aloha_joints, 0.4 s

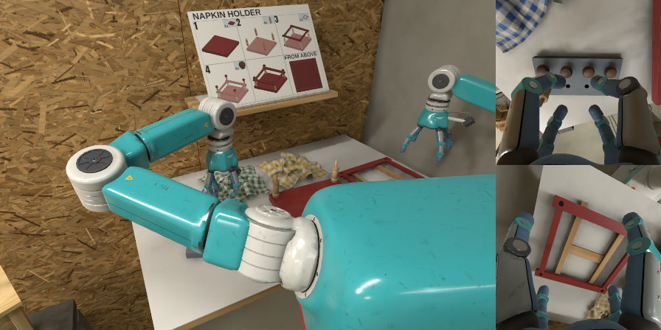R joints 85 55 -57 80 92 -105 -46, 537 -268 160, -1 1 -100, -1 100 1, 126, tips 0 -73 123, 72 0 123, 0 72 123, -72 0 123. L joints 73 89 -52 120 -74 97 4, 377 359 151, -1 0 -100, 69 -72 -1, 46, tips 0 29 123, 30 0 123, 0 -30 123, -30 0 123. Torso joints 374. Base. Camera -308 307 603, 87 -2 -49, -4 -100 -4
[1.270, 1.552, -0.907, 2.092, -1.294, 1.689, 0.075, 0.36, 0.000, 0.029, 0.123, 0.030, 0.000, 0.123, 0.000, -0.030, 0.123, -0.030, 0.000, 0.123, 1.489, 0.955, -1.000, 1.400, 1.613, -1.830, -0.807, 1.00, 0.000, -0.073, 0.123, 0.072, 0.000, 0.123, 0.000, 0.072, 0.123, -0.072, 0.000, 0.123, 0.374, 0.000, 0.000, 0.000]

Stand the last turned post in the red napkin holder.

[1.130, 1.842, -0.890, 2.175, -1.231, 1.561, -0.133, 0.36, 0.000, 0.029, 0.123, 0.030, 0.000, 0.123, 0.000, -0.030, 0.123, -0.030, 0.000, 0.123, 1.489, 0.955, -1.000, 1.401, 1.612, -1.830, -0.807, 1.00, 0.000, -0.073, 0.123, 0.072, 0.000, 0.123, 0.000, 0.072, 0.123, -0.072, 0.000, 0.123, 0.374, 0.000, 0.000, 0.000]
